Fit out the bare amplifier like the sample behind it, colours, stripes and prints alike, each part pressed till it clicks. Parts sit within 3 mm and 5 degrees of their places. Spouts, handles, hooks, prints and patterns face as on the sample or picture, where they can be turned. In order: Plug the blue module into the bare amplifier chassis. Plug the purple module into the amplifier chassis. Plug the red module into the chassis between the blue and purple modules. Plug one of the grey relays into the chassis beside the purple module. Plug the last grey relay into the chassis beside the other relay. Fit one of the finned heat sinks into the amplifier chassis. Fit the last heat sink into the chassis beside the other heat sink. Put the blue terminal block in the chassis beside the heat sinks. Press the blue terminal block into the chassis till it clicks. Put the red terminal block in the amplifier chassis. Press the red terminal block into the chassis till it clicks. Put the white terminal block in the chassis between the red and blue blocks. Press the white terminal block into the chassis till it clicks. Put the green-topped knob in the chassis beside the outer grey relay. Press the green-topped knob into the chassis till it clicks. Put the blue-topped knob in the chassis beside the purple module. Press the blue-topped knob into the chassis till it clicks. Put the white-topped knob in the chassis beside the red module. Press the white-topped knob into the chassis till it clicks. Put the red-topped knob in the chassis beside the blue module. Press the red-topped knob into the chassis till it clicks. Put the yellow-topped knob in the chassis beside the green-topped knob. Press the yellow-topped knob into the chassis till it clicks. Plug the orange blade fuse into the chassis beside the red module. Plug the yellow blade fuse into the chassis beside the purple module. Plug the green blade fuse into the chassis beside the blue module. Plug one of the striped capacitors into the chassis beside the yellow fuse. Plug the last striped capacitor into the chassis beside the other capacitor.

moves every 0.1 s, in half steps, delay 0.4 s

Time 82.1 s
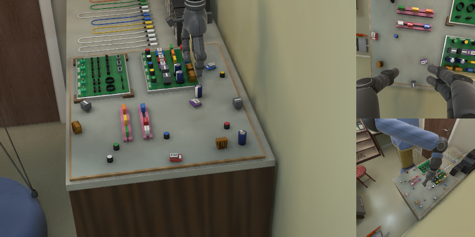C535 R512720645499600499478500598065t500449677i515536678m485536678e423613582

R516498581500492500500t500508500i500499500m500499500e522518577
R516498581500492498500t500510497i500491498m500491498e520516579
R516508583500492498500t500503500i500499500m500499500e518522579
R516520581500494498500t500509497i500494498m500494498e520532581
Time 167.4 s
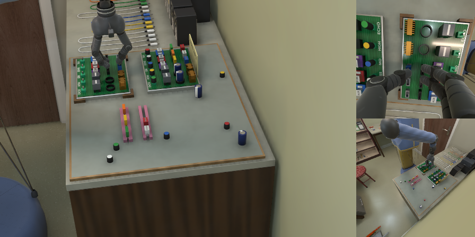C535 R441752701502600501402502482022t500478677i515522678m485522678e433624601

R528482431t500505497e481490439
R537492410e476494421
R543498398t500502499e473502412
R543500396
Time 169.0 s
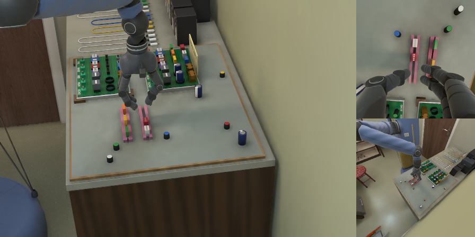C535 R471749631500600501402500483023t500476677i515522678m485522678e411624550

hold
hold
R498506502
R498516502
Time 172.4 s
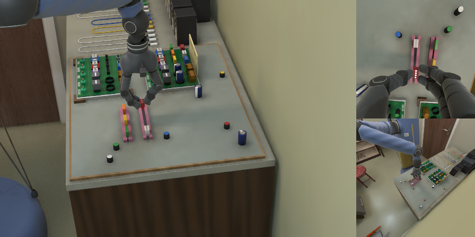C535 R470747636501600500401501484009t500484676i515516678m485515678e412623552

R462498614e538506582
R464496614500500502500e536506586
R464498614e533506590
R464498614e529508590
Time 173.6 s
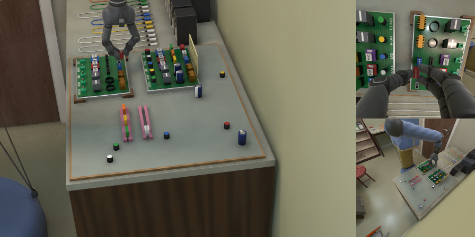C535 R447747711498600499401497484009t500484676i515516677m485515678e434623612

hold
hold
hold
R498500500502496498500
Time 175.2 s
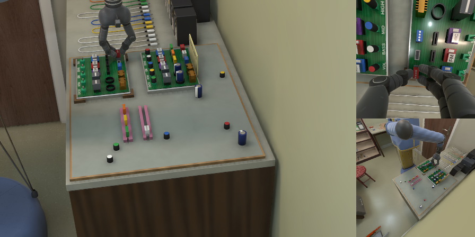C535 R443755724499600500402499482009t500484676i515516677m485515678e437629623

Rt500498500i500502500m500502500
Rt500497499i500503499m500503499
Rt500496500i500504500m500504500
Rm500504500
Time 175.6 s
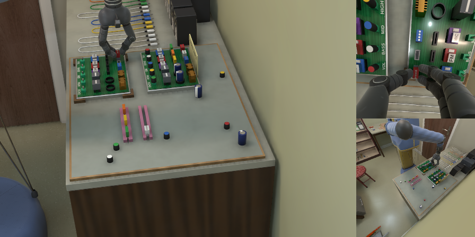C535 R443755724499600500402499482010t500483677i515516678m485516678e437629623

Rt500497500
Rt500498500i500502500m500502500
hold
R500488502t500499500i500501500
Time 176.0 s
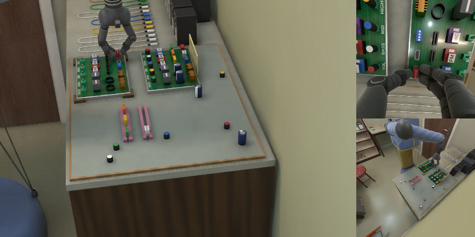C535 R443755724499600500402499482017t500480676i515520677m485519678e437629623

R498478502
R490472499
R482474497
R474484497
R470498496
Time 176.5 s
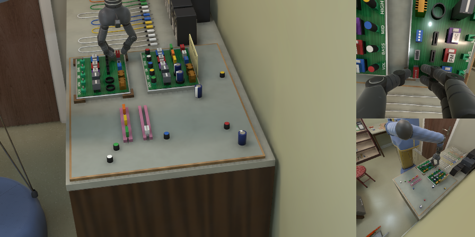C535 R443755724499600500402499482022t500477676i515522678m485522678e437629623

R478508497e500500504
R490514499e502504506
R498516502e504514504
R498520502500500500500t500499501e506520502
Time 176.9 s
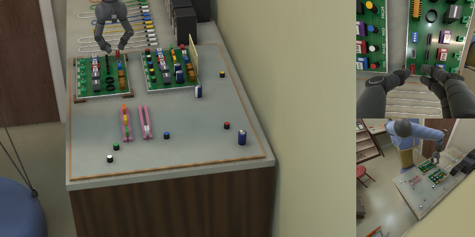C535 R439750723500600501402500482022t500477676i515522678m485522678e436626622

R496526502e508526502
R496532502t500497502
Rt500496503
Rt500495504
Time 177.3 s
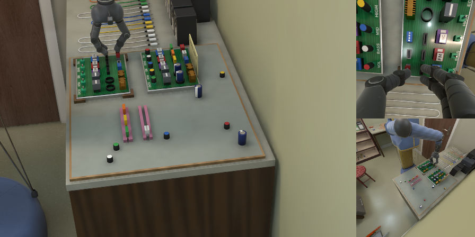C535 R437752723500600500402500482021t500478675i515522678m485522678e436626622

Rt500494505
R492528502t500493505
R492526502t500492505
R492510502t500491505
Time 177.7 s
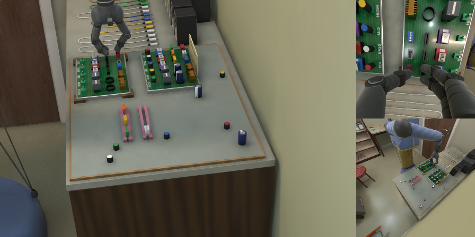C535 R438752723503600501402503482019t500480674i515522678m485522678e436626622

R494494502t500490506
R496486502
R500480496
R505474478t500501499
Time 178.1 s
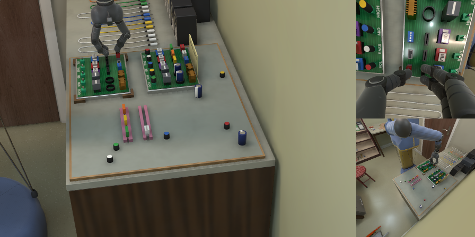C535 R438752723503600501402503482020t500480675i515522678m485522678e436626622

R512472455t500505497
R524482425t500505497e488484427
R533494402t500503498
R538498390
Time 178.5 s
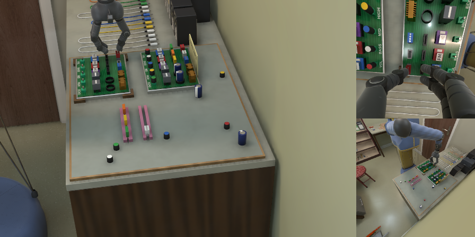C535 R438749722500600500402500482028t500471680i515522678m485522678e436625621

R538498386
R538498386e473500400
R538498388e469496404
R538498388
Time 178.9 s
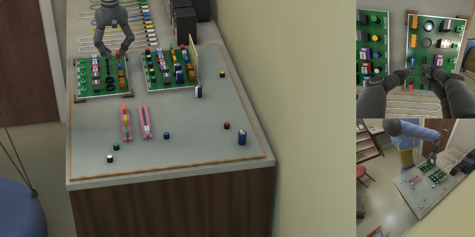C535 R444746703500600501402500482023t500476677i515522678m485522678e433622605

R540498388
R540498386e462506414
R538498386e460502420
R538498386e460506424
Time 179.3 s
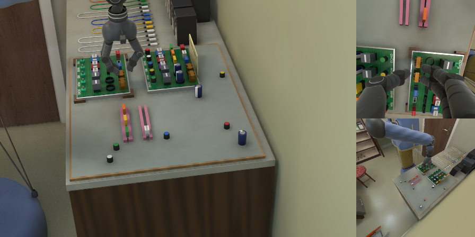C535 R453746677500600501402500482023t500476677i515522678m485522678e427621582

R538498388e460510426
R540498388498502498500e461510434
R540502388e463510442
R533514400e471520450
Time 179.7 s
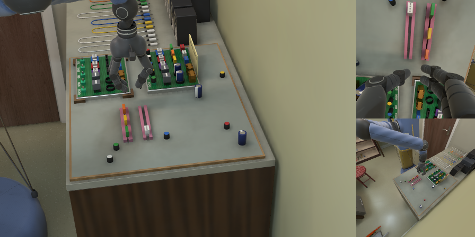C535 R462746652500600501402500482023t500476677i515522678m485522678e418622562

R526524415e478524461
R519522445
R509514472
R502504494
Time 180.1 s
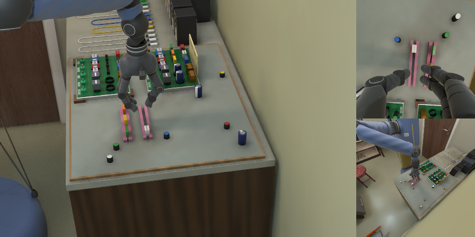C535 R471747626500600501402500483023t500476677i515522678m485522678e409624547

hold
hold
R498498502
hold
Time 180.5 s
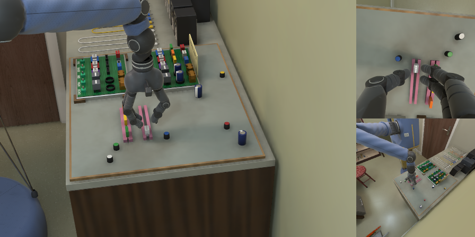C535 R475752615500600501402500483023t500476677i515522678m485522678e405627541

R498506502
R498516502500502500500
R498522500
R498524500500502500500
R498518502
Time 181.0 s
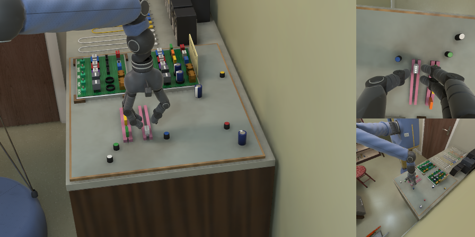C535 R475752615500600500402500483023t500476677i515522678m485522678e405627540

R498510502
R498504502
hold
hold
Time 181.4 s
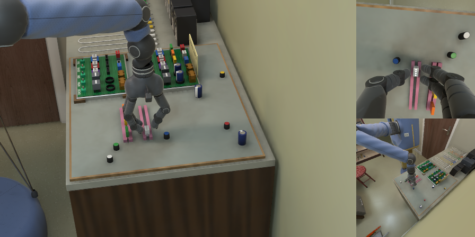C535 R475757615500600500401500484023t500476677i515522678m485522678e406630540

hold
Rt500506500i500496500m500495500
hold
Ri500496500m500495500
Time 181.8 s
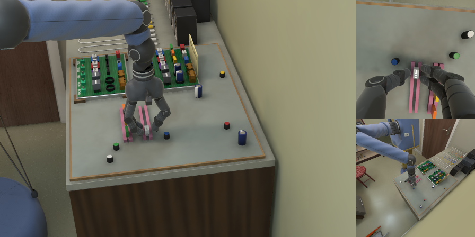C535 R475759615500600500401500484023t500476677i515522678m485522678e407632541

Rt500506500i500496500m500495500
Rt500505500i500496500m500495500
Rt500501500i500496500m500499500
Rt500503498i500499499m500498499
Rt500506497i500497499m500496498
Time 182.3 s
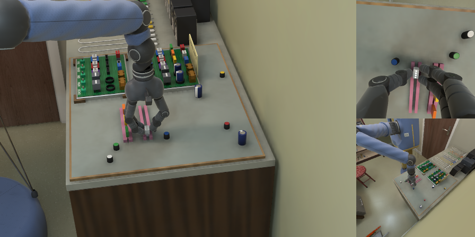C535 R475759615500600500401500484013t500482677i515518678m485517678e407632541

Rt500509496i500496498m500493497
Ri500495498
R498492502i500494498
R498482502
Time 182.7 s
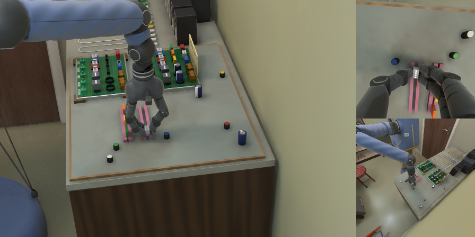C535 R475759615500600500401500484011t500483677i515517678m485516678e407632540

R496464506
R495444514e494472504
R490440534e501468516
R481456563e516478531
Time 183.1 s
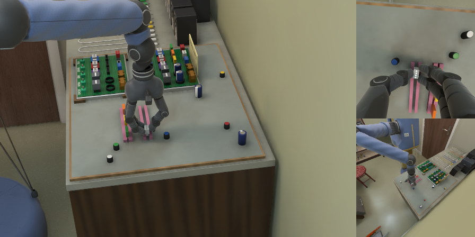C535 R475758615500600500401500484009t500484676i515516678m485515678e407631540

R471476589500500502500e530490544
R467490604e539494556
R466498612500500502500e543498562
R464498614e544500570
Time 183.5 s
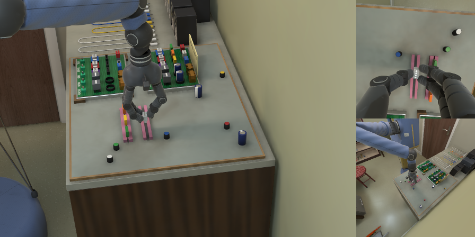C535 R473748620501600500401501484009t500484676i515516678m485515678e406626542

R464496614e542502572
R462498614500500502500e542502574
R462498614e542504580
R464498614e538504580
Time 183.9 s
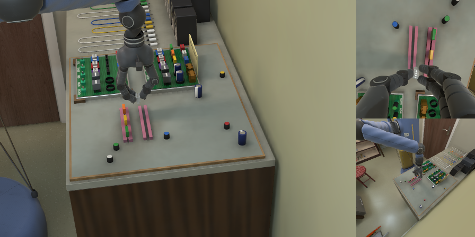C535 R466747643499600500401499484009t500484676i515516678m485515678e414623554

R464496614e536506584
R464496614500500502500e533506588
R464498614e531508592
R464500614e527508592
